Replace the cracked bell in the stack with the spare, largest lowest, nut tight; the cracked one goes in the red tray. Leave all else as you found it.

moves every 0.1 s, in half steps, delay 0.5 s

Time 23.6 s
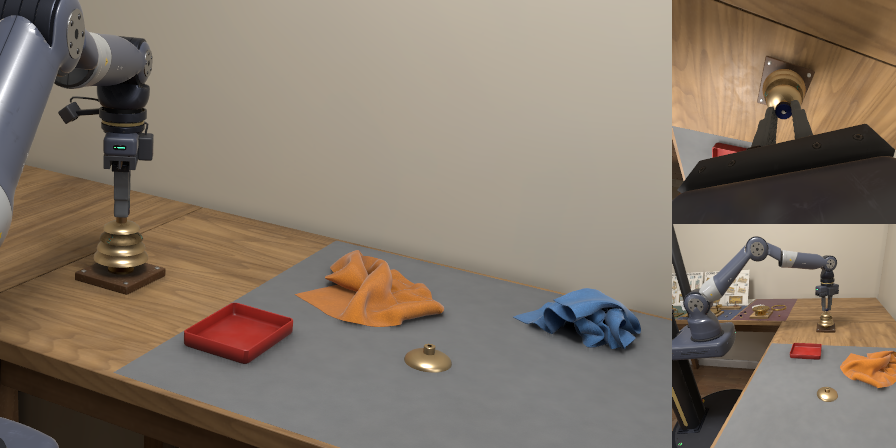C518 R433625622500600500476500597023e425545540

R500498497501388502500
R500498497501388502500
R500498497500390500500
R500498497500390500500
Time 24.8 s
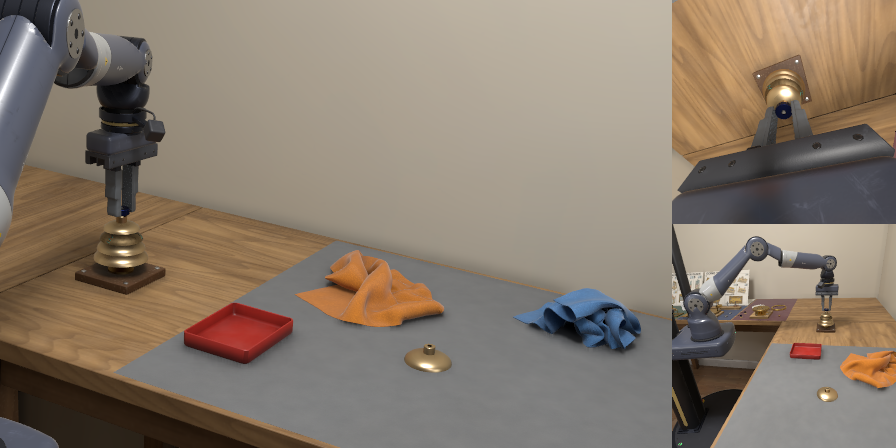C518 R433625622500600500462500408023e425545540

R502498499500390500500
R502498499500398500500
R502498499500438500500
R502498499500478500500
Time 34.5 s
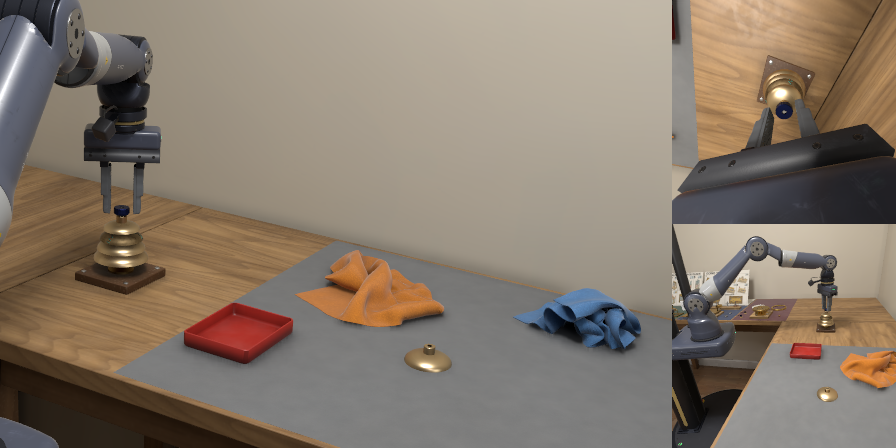C518 R433624622500600500400500493034e425545540

R500498497500610500500
R500498497500612500500
R502498499500610500500
R502498499500610500500
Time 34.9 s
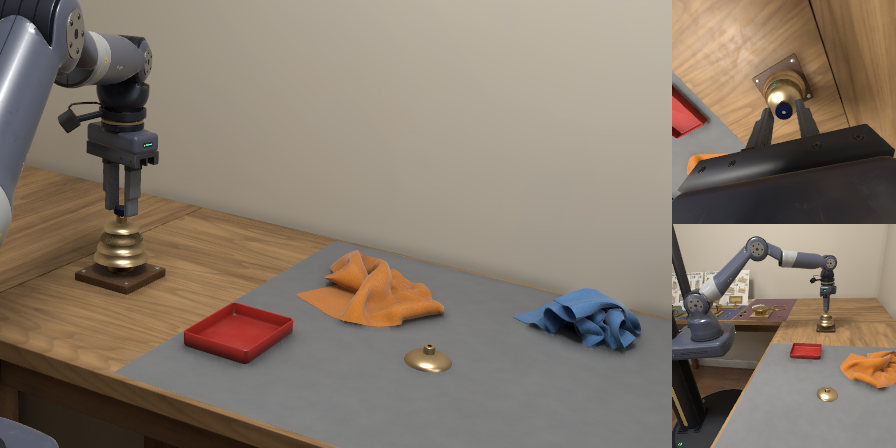C518 R433624622500600500427500569034e425545540

R500500497500586500500
R500498497502540499500
hold
R499498498500500500500
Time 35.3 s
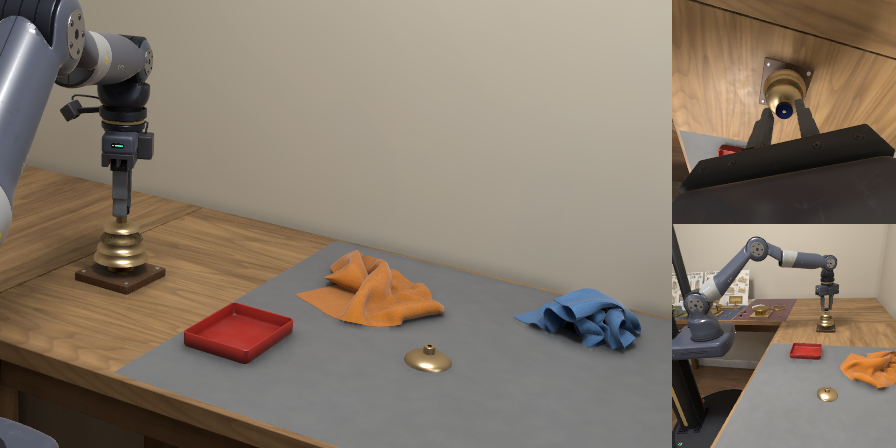C518 R433624622500600500503500600034e425545540

hold
hold
R502498499500500500467
hold
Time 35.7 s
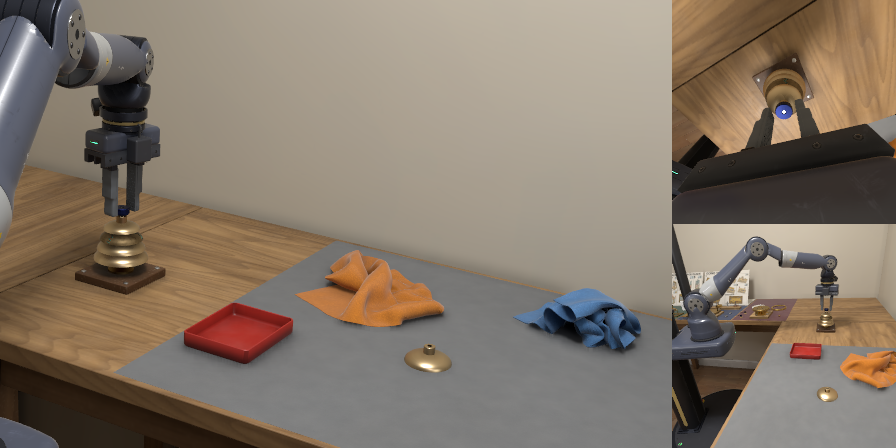C518 R433624622500600500558500581033e425545540

hold
hold
R500498497500474500500
R500498497500430500500
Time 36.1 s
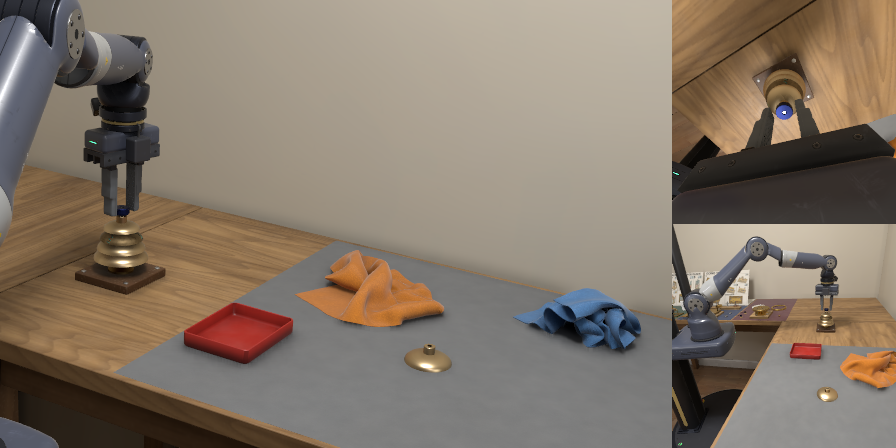C518 R432624622500600500558500581033e425545540

R502498499501400502500
R502498499501392502500
R502498499501390502500
R502498499500388500500
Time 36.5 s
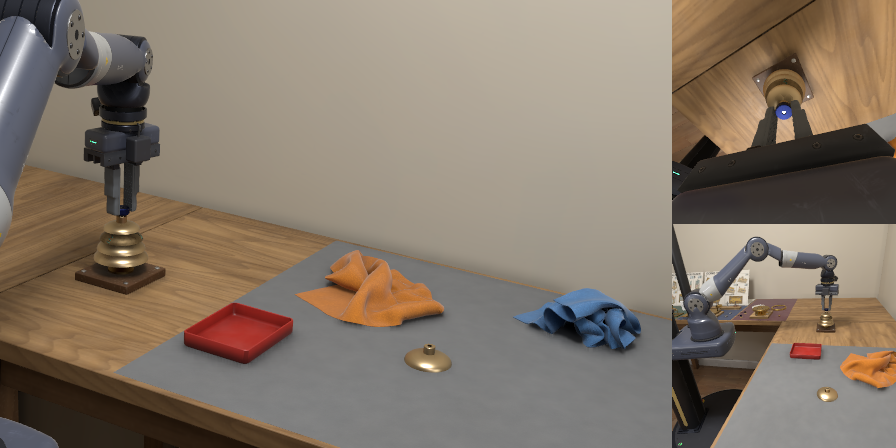C518 R433624622500600500558500581023e425545540

R502496499500390500500
R502496499501390502500
R502496499501390502500
R502496499503388500500
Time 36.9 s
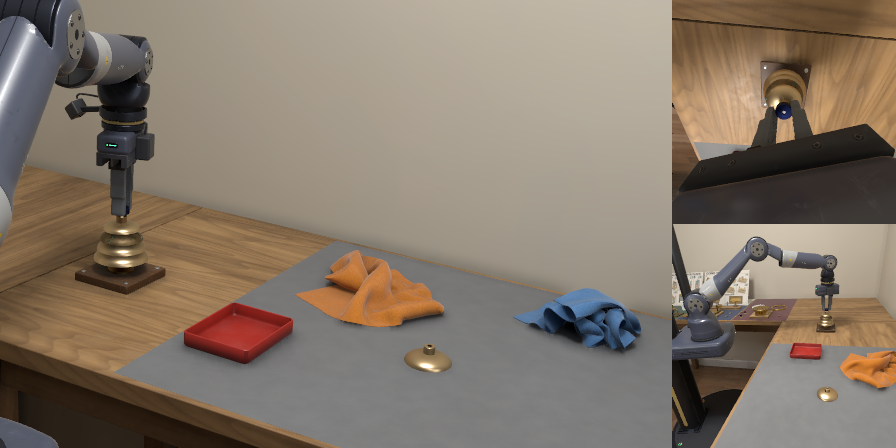C518 R433624622500600500497500600023e425545540

R502496499503388500500
R502496499501390502500
R502496499500390500500
R502496499500390500500
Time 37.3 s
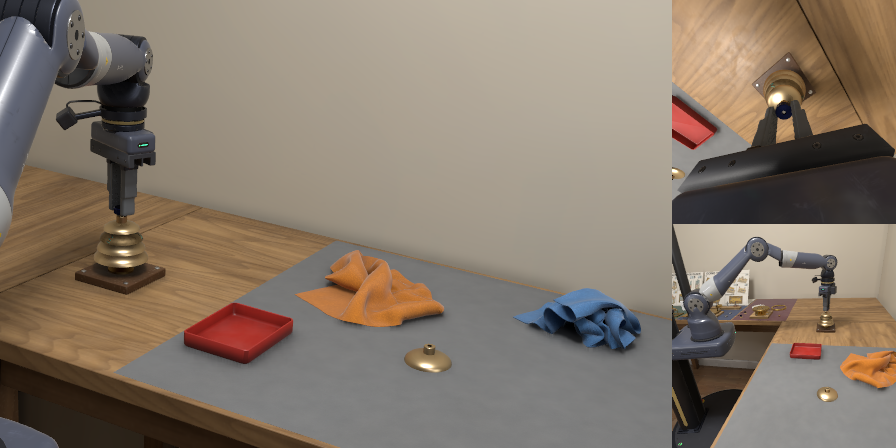C518 R433624622500600499424500565023e425545540

R502496499501390502500
R502494499501390502500
R502494499500390500500
R500494497500390500500
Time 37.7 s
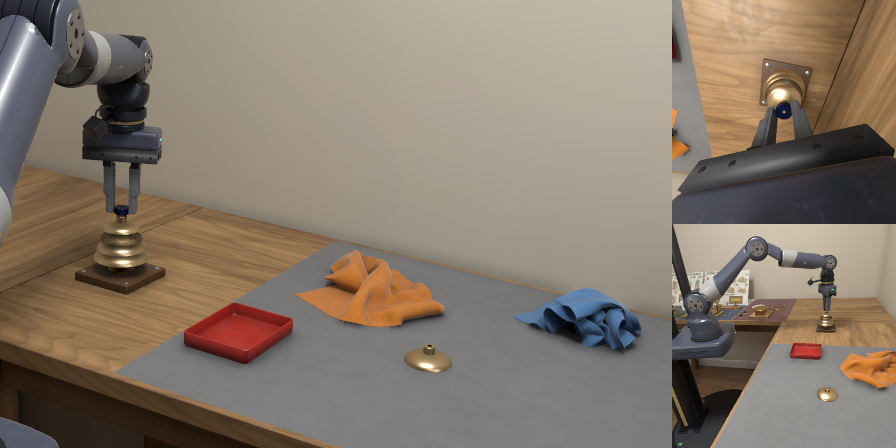C518 R433624622500600500401500486023e425545540

R500494497500390500500
R500494497500390500500
R500494497500390500500
R500494497500388500500
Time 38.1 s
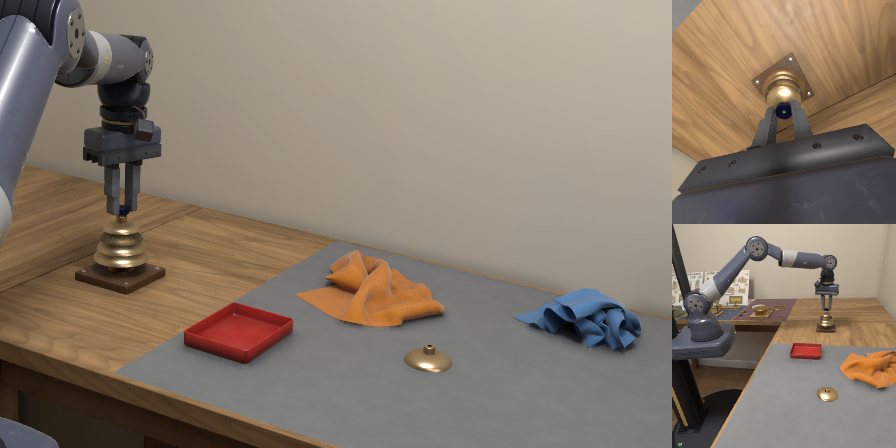C518 R433624622500600500443500418023e425545540

R500494497501390502500
R500494497501388502500
R502498499500414500500
R502500499500458500500
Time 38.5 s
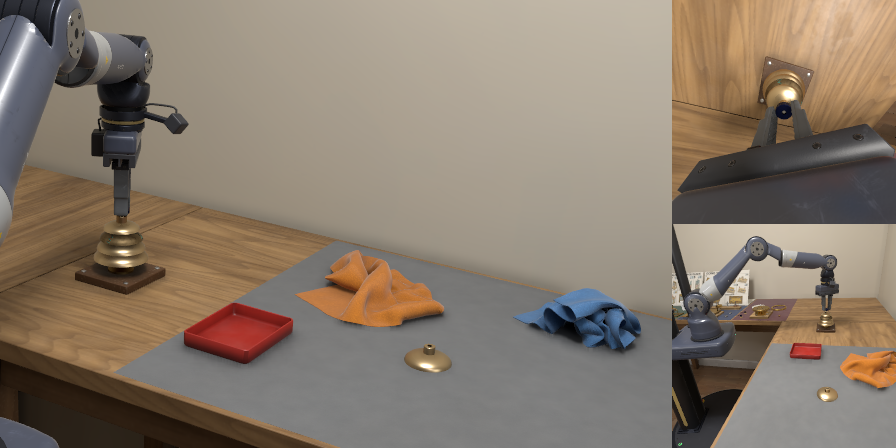C518 R433624622500600500522500403023e425545540

hold
R500498497
hold
R502490493500502500500
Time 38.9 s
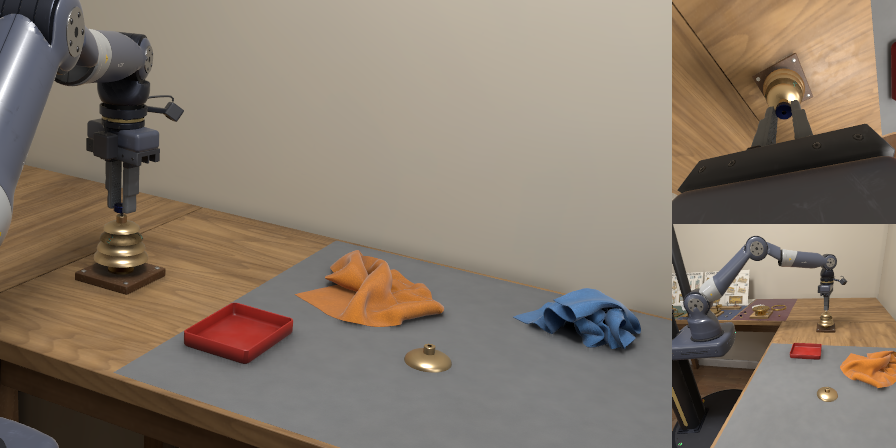C518 R433623622500600500587500451023e425544540

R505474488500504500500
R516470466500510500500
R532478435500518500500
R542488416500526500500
